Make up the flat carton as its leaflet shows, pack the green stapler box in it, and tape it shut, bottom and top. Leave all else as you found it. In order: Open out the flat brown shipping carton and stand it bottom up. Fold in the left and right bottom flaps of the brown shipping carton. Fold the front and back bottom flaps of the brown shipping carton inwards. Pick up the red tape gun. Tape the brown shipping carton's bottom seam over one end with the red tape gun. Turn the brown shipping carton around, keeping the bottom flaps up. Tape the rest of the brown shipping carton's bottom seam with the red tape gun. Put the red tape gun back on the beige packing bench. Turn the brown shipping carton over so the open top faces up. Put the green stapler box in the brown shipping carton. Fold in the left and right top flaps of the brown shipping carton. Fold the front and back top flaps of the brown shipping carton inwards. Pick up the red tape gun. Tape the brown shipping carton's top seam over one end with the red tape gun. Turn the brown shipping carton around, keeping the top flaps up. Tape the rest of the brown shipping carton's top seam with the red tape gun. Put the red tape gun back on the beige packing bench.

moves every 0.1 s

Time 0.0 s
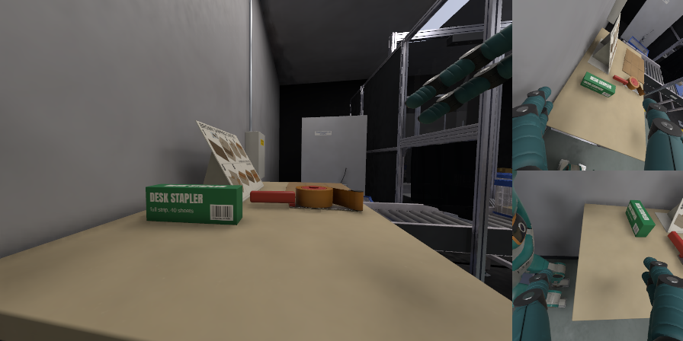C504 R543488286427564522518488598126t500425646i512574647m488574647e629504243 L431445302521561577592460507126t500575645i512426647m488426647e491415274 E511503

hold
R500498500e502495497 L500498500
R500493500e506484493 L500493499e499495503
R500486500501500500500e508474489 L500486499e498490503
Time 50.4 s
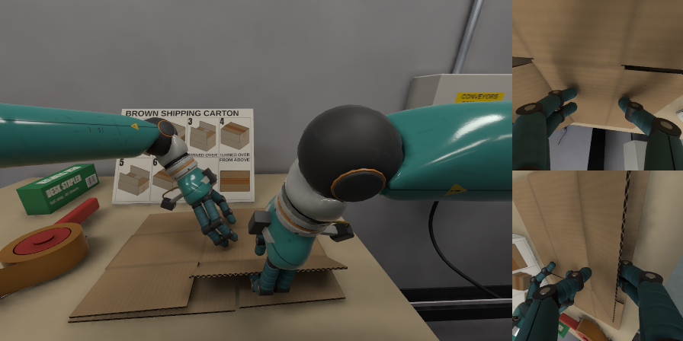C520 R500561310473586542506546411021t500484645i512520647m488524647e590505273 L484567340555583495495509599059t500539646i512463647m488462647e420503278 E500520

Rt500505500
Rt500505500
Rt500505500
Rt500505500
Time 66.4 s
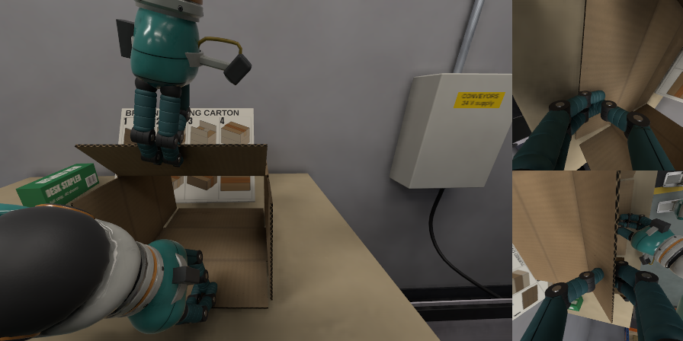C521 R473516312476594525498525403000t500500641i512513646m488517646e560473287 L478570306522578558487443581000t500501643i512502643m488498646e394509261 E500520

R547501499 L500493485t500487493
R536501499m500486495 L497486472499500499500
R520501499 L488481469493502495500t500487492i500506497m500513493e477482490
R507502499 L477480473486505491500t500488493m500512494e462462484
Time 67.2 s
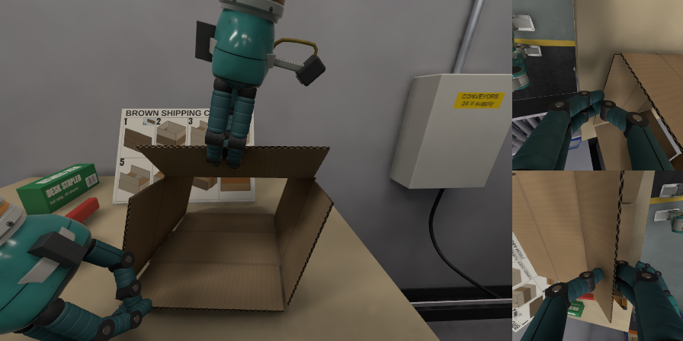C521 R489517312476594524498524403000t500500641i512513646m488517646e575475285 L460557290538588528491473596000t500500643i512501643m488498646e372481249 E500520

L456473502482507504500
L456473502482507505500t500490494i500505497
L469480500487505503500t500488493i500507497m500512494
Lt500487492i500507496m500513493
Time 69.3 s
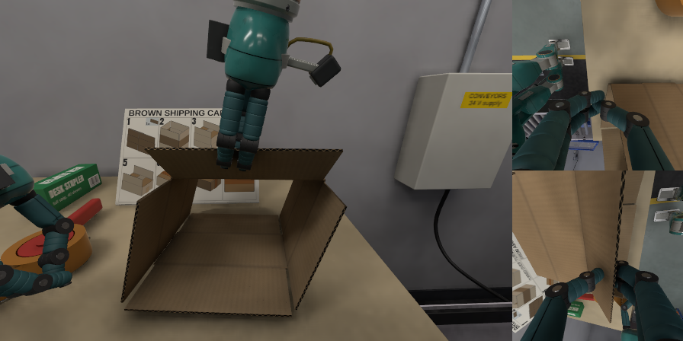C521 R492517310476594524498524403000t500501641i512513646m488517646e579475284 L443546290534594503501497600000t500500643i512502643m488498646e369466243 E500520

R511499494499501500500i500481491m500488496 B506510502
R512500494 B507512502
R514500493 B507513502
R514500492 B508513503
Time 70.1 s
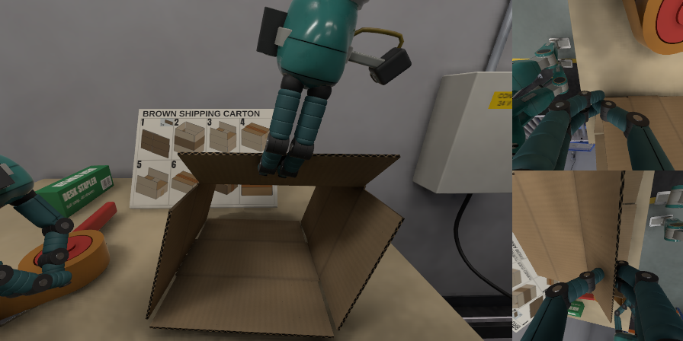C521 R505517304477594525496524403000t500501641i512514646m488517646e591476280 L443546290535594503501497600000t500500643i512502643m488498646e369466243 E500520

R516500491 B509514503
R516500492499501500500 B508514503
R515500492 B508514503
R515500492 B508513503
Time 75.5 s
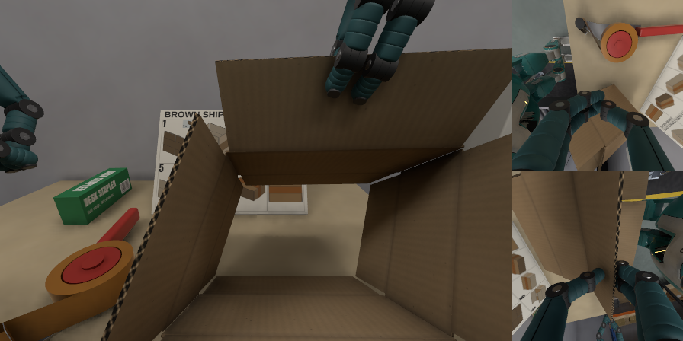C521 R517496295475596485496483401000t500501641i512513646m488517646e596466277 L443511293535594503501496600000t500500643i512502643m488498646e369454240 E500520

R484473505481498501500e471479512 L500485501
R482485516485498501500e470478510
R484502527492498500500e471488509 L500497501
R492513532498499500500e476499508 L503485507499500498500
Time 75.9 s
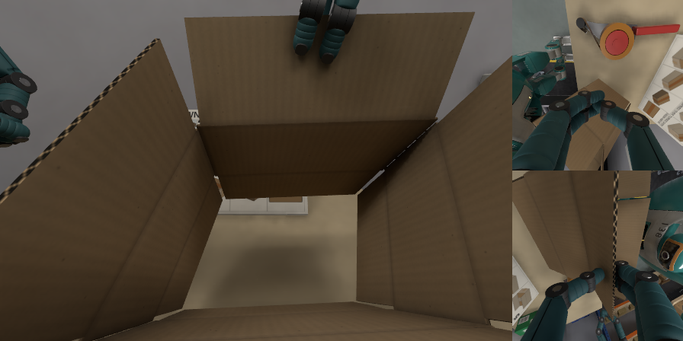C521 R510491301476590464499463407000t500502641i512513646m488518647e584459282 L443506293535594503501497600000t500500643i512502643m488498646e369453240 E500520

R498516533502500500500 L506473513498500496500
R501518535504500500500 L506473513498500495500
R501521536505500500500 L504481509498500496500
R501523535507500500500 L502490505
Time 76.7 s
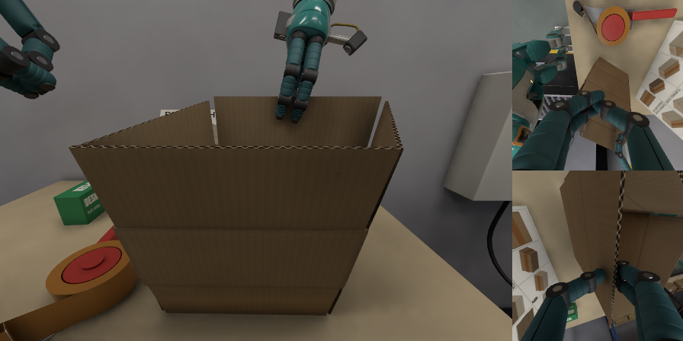C521 R510507327476594475500474403000t500502640i512515646m488517646e572464285 L449496298541591500501500600000t500500643i512502643m488498646e373451246 E500520

R501511513505500500500t500514491m500486494 L508498500
R501507507
R499504502502500500500
R499501501 L500501500
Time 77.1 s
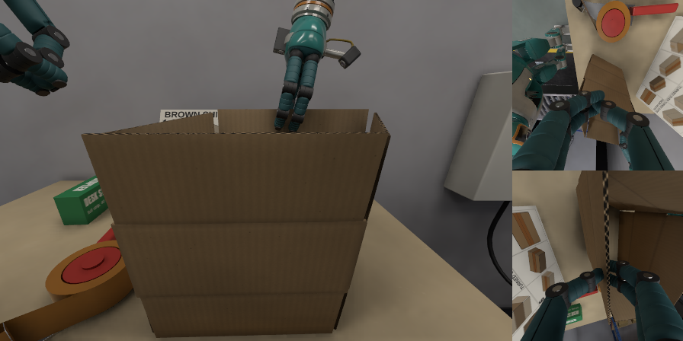C521 R510510331476595479500479402000t500501641i512515646m488517646e571465286 L451495298540591500501500600000t500500643i512502643m488498646e374451247 E500520

hold
Rt500516489m500487495
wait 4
R500499500
hold
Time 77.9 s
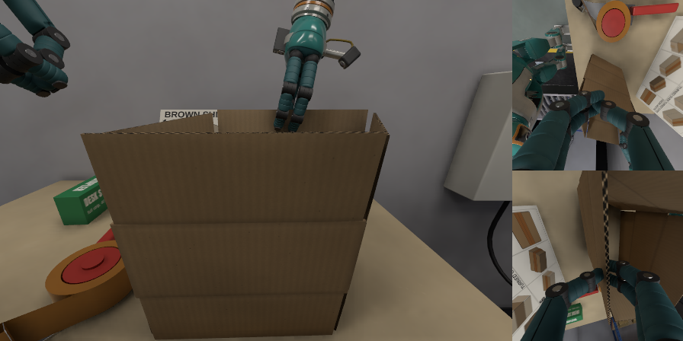C521 R510510331476595480500479402000t500501641i512515646m488517646e571465286 L451495298541591500501500600000t500500643i512502643m488498646e374451247 E500520

hold
Rt500517489m500488496
hold
Rt500511494i500489496m500493498
Rt500502499i500498499m500498499
Rt500499500i500501500m500501500
Rt500497500i500502500m500502500
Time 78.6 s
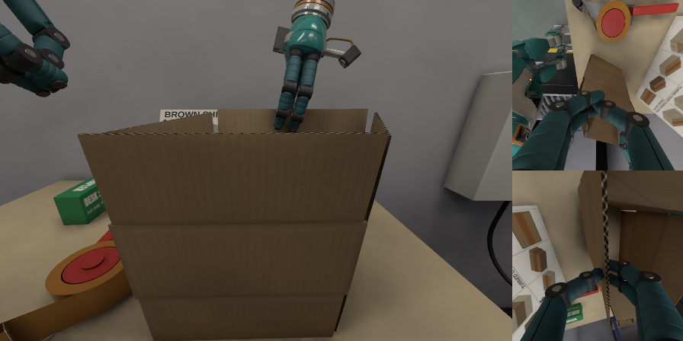C521 R510510331476595480500479402001t500500642i512517647m488518646e571465286 L451496298541591500500500600000t500500643i512502643m488498646e374451247 E500520

Rt500496500i500503500m500503500
Rt500490501i500506500m500506500
Rt500475503i500514500m500514500
Rt500474503i500510500m500511500
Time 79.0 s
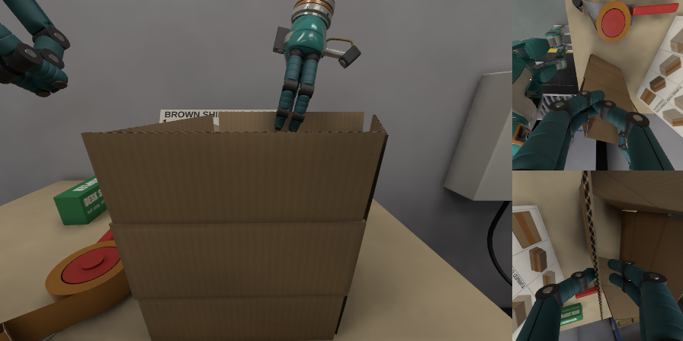C521 R510510331476595480500479402025t500484644i512525647m488527647e571465286 L451496298541591500500500600000t500500643i512502643m488498646e374451247 E500520

Rt500482502i500505500m500505500
Rt500491501m500499500
Rt500498501
hold
R500495500
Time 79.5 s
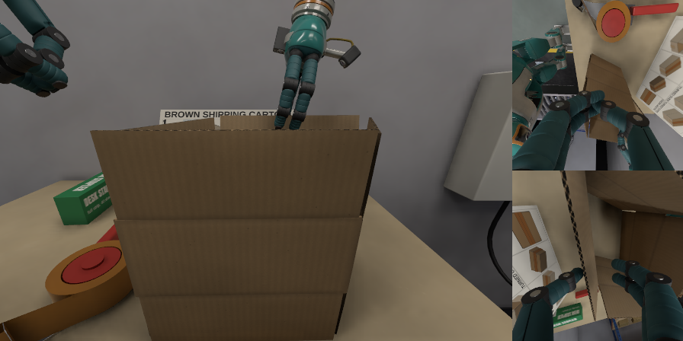C521 R510510331476595480500479402040t500471645i512528647m488528647e571465286 L451496298541591500500500600000t500500643i512502643m488498646e374451247 E500520

R500484502
R500473503501500500500
R502467501503500500500
R509469494506500500500
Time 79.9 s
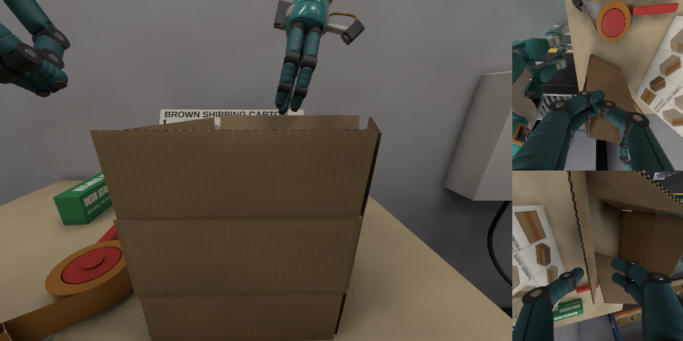C521 R510500331476595482500481402039t500471646i512528647m488528647e570460285 L451495298541591500500500600000t500500643i512502643m488498646e374451247 E500520

R521476483509500500500
R532484473510500500500
R537490467510500500500
R534494468508500500500
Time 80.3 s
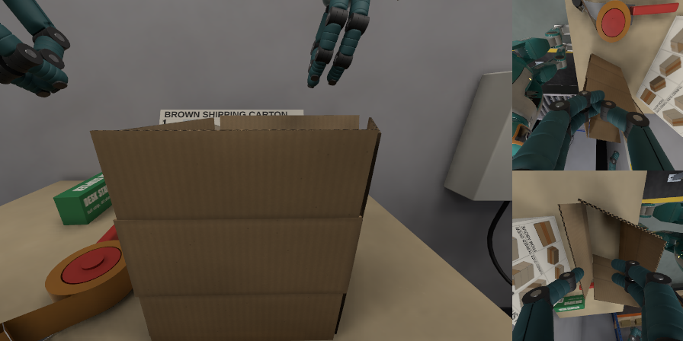C521 R522492322476597496499496400039t500471646i512528647m488528647e591456278 L451495298541591500501500600000t500500643i512502643m488498646e374451247 E500520

R521497480504500500500
hold
hold
hold
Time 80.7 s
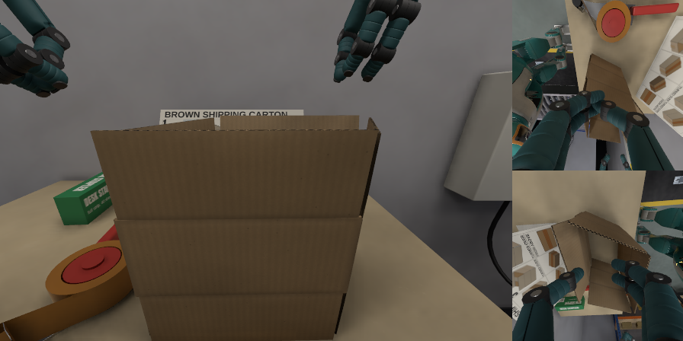C521 R527491317476597500499500400039t500471646i512528647m488528647e599456274 L451496298541591500500500600000t500500643i512502643m488498646e374451247 E500520

R500500500
hold
hold
hold
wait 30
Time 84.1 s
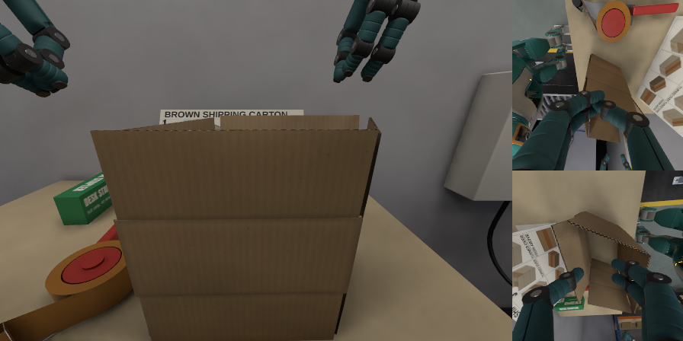C521 R527491317476597500499500400039t500471646i512528647m488528647e599456274 L451496298541591500500500600000t500500643i512502643m488498646e374451247 E500520

R510500496505487502500t500505500i500495500m500495500 L505500505505512499500
R519501493510475504500 L510500511511523499500
R522502493512470505500t500505500i500495500m500495500 L513501513514528499500
R520502493511470504500t500505500i500495500m500495500 L512501512515528498500
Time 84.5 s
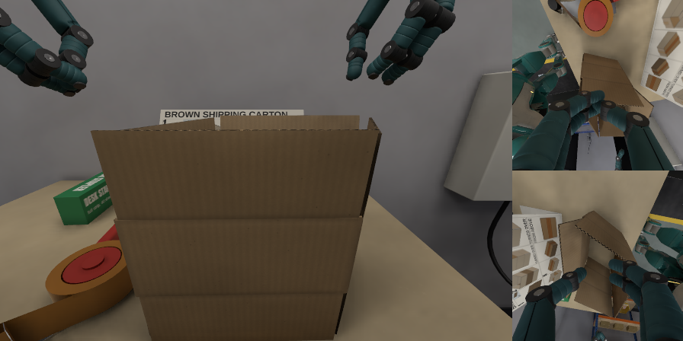C521 R533491315471596504528512405030t500476646i512523647m488524647e607458269 L454496302542591501527487595000t500500643i512502643m488498646e376453251 E500520

R518503493511470504500t500505500i500495500m500495500 L510502511515528498500
R516504494511470504500t500505500i500495500m500495500 L509502510515528498500
R515505495511470505500t500505500i500495500m500495500 L508502509514528498500
R514506495512469505500t500505500i500495500m500495500 L507502508514529499500
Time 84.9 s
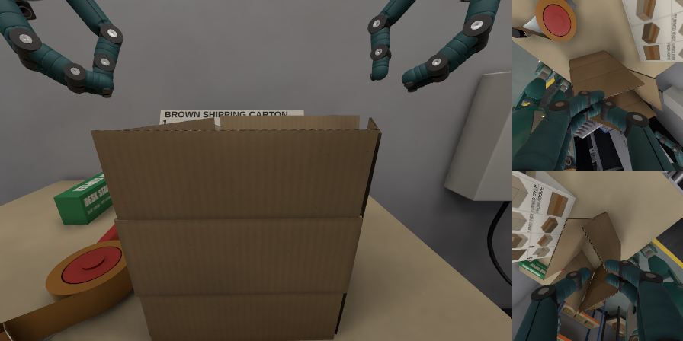C521 R540493312463593505564530429019t500482646i512518647m488518647e616463263 L458496306545589502562467571000t500500643i512502643m488498646e378457255 E500520

R512507496512469504500t500505500i500495500m500495500 L506503507515529499500e504505506
R510508497511470504500t500505500i500495500m500495500 L505504506515528498500
R507509498511470504500t500505500i500495500m500495500 L504504505514528498500
R505511499511470504500t500505500i500495500m500495500 L503507503514527498500
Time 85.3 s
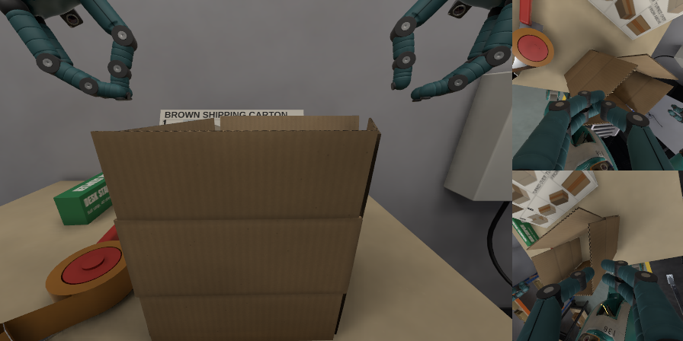C521 R545496311454589503584544470008t500487646i512512647m488513647e620468258 L460498309548588501583454531000t500500643i512502643m488498646e380460258 E500520

R503517499510474504500t500505500i500495500m500495500 L502512502512524498500
R502524499508480503500t500505500i500495500m500495500 L500520501510518499500
R501534500504489502500t500505500i500495500m500495500 L500531500506510500500
R497537500t500501500i500499500m500499500 L503537500502504500500
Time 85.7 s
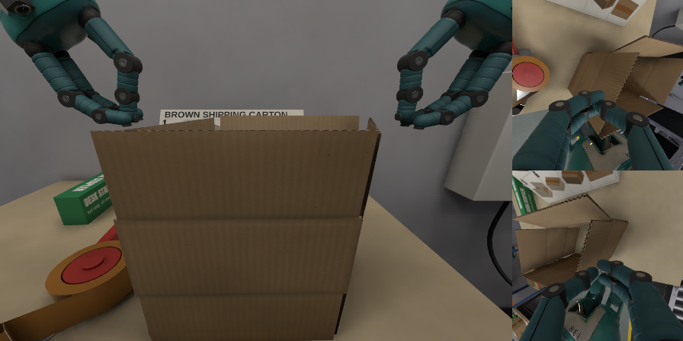C521 R546506310450586499586550500000t500493646i512507647m488508647e622475256 L461506309550587501587450501000t500500643i512502643m488498646e379466258 E500520

R484521500t500507497i500494498m500494498 L516521500
R471498500t500515492i500488494m500488494 L528498500
R468491500501500499500t500523486i500482490m500482490 L532491500
R471497500t500522487i500482491m500483491 L529498500e517497516
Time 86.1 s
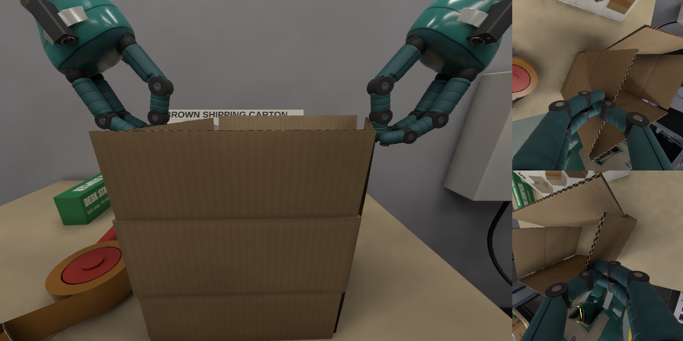C521 R536509310450587499587550501000t500499643i512503645m488504645e618478261 L471510310550587500587450500000t500500643i512502643m488498646e384468263 E500520

R472504500500500499500t500519488 L529504500500500501500t500485490i500509495m500517492
R471509500500500499500t500513493i500488495m500489495 L529508500t500488493i500506497m500514494
R472515500500500498500t500508496i500491496m500492497 L528514500500500502500t500492496i500503499m500511496
R475519500500500498500t500506497i500493497m500494498 L525519500500499502500t500496498i500500501m500508497
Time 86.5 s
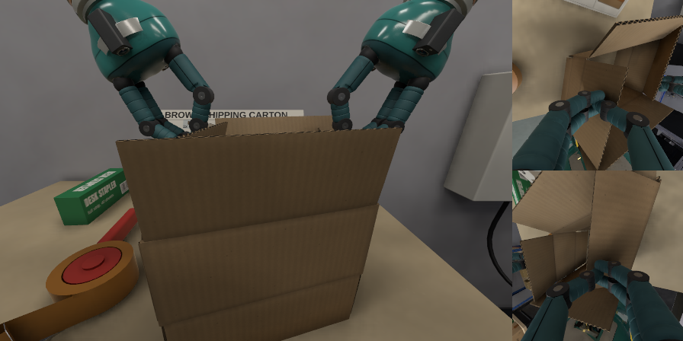C520 R525513310452588500588548500000t500500643i512504646m488504645e611480268 L482513310548588500588452500000t500500643i512501643m488498646e392469270 E500520

R479522500500500497500t500507496i500492496m500493497 L522522500500499503500t500500501i500497501m500505498
R481527498499499496500t500509495i500491497m500491496 L518525500500500504500m500505499
R482533497498498497500i500490497 L514527500500500503500t500501500i500497501m500501500
R499501503500500500500t500510495i500490497m500490496 L499501503500500500500t500500499m500502500
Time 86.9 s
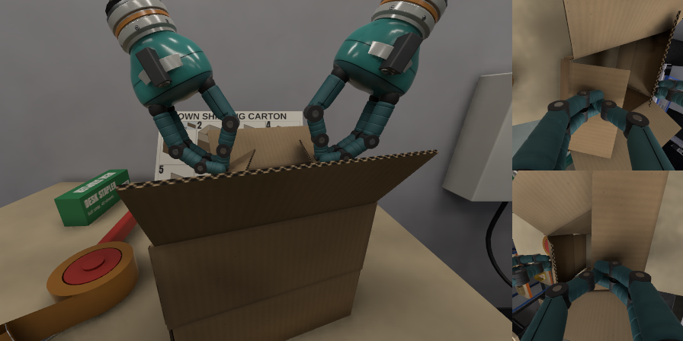C520 R520517312456590502590544501000t500500642i512504644m488504644e606481271 L487520311543590501590457500000t500501644i512500644m488498645e397471275 E500520

R499501503499500500500i500489497m500489496 Lt500498499i500500501m500504500
Rt500511494 Lt500496498i500501500m500505498
Rt500513493i500489495m500489495 Lt500495498m500506498
Rm500489495 Lt500496498m500504498
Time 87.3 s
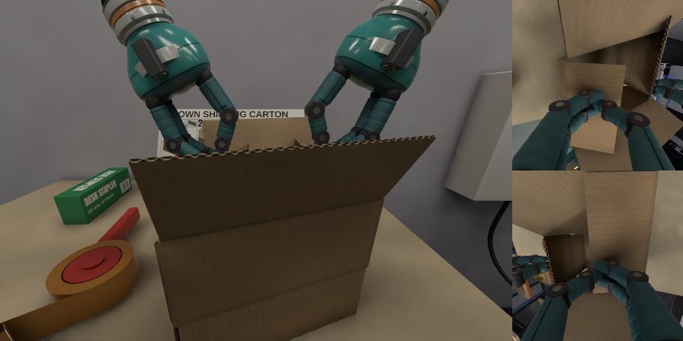C521 R520516311457590501590543501000t500499643i512503645m488503645e607480271 L487518311544590500590456500000t500501643i512501644m488498645e397470274 E500520

Rt500514492i500488494m500488495 Lt500495498i500501499m500506498
R499501500t500515491i500487493m500487494
Lt500494497
Rt500516490i500486493m500486493 Lt500495497
Rt500517490 Lt500495497i500502499m500507497
Rt500517489i500485492m500485492 Lt500494497i500503499m500508497
Rt500518489i500485492 Lt500492496i500504498m500509496
Ri500484492m500484492
Rt500518488
Rt500517489i500485492m500485492
Rt500516490i500486492m500486493
Lt500491495i500504498m500510495
Li500505498
Lt500490494m500511495
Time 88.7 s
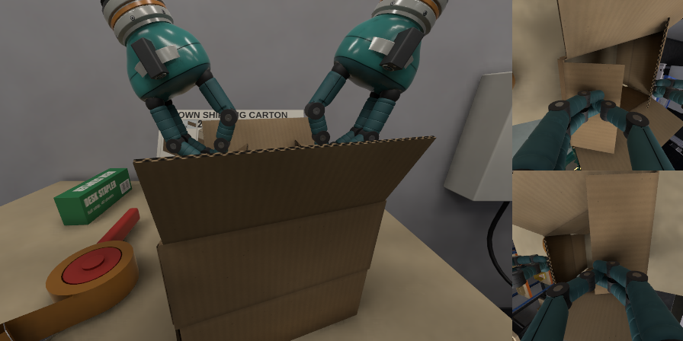C521 R520516311457590501590543501000t500500643i512502645m488502645e606480271 L487518310544590501590456500000t500500643i512501644m488498646e397470274 E500520

L500502500i500506497
Lm500511495
Lt500489494
Lt500488493i500507496m500512494
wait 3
Lt500488493m500513494
hold
hold
Lm500512494
R503494501t500510494i500492496m500492496 L497493500t500492495i500503498m500508496
R508479501t500482506i500519505m500519505 L492477500t500509501i500488502m500492500
R509467502502499499500t500447506i500545505m500546505 L490465500498494500500t500526503i500474503m500479501
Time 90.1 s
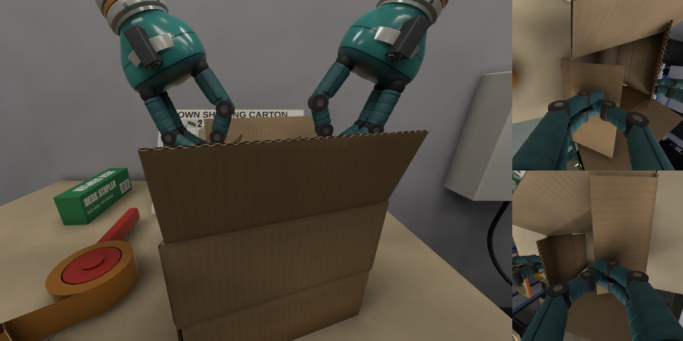C521 R522512311456590501590544501000t500499643i512504646m488504645e607478270 L485514310544590500590456500000t500501643i512500643m488497646e396468273 E500520

R503466504503496496500t500444504i500558501m500553503 L493464498494484500500t500532503i500469503m500472501
R496470509504494493500t500455500i500552497m500543500 L497471495491475501500m500477501
R491475515504493492500t500472495i500530495m500529495 L498477494490471501500t500516500i500483500m500483500
R490483518504493492500i500513497 L499485492490470501500i500492500
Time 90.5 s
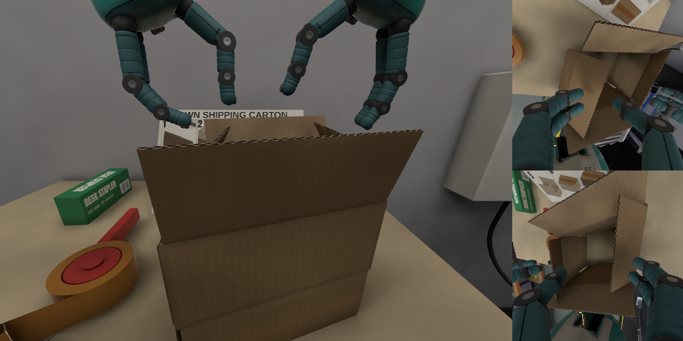C521 R521499315464593503593536510100t500442648i512562648m488557649e601469275 L483501309542591505585459533043t500531646i512471646m488471646e394460271 E500520

R488493518504494492500i500503499m500508498 L501493491490469501500m500495500e500483495
R486498518505494493500t500497499m500503499 L502498489490469502500
R484499519505494493500 L502499487490469501500
R482502519504495493500 L503502484490469501500
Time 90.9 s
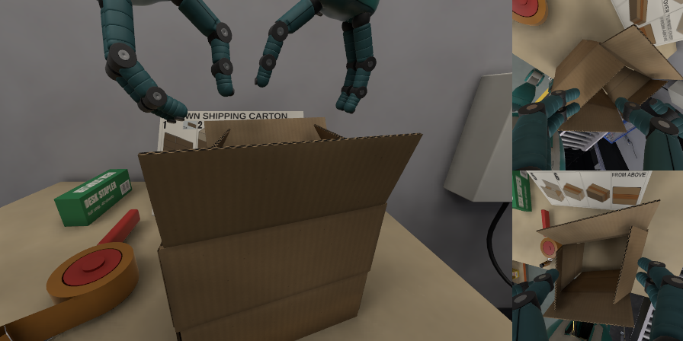C520 R515498323474596506595525521114t500434645i512565647m488565647e589465280 L484499304537592509561468573051t500535645i512467646m488466646e394454269 E500520

R478500520504495493500 L504500483490469501500
R476500521504494494500 L505499481490470501500
R474500522504494494500 L506499479490470501500
R472501523505495493500 L507500476489469501500
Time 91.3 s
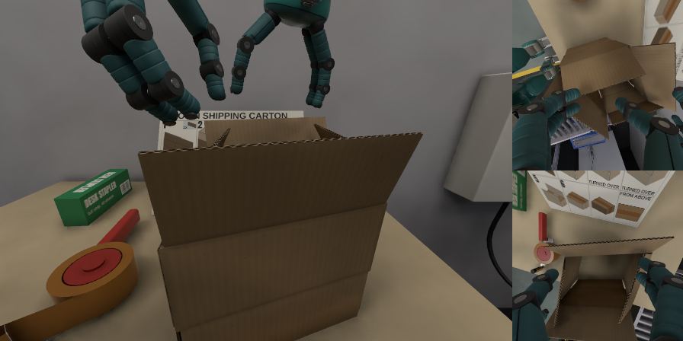C521 R505498332482598509594514530114t500434645i512565647m488565647e574461284 L486499296531594511523481596051t500535645i512467646m488466646e397449269 E500520

R469500524505495493500 L508500475489469501500
R467501525505494494500 L509500474490469501500
R465501525505494494500 L509500472490470501500e513484502
R472501520504496495500 L507500477492476501500
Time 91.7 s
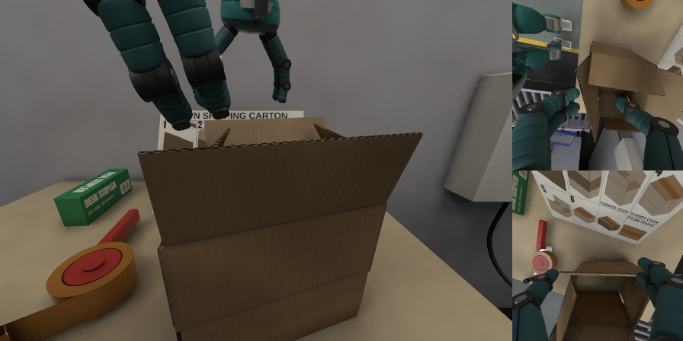C521 R492498343491599514592503539114t500434645i512565647m488565647e550457285 L489499284524597509478496598051t500535645i512467646m488466646e401444270 E500520

R485500510 L504500488496487500500
R496500504
L501500500499500500500
hold
